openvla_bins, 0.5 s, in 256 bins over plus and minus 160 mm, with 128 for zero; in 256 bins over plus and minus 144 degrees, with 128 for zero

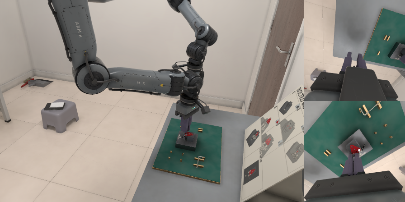R 137 111 952, -3 87 49, -69 34 -64, 7. L 188 -35 1111, -3 87 49, -22 47 -85, 20. Base. Camera 629, 3 -87 -49

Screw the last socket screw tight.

131 128 130 128 142 136 1 128 128 128 128 128 128 53 128 128 128
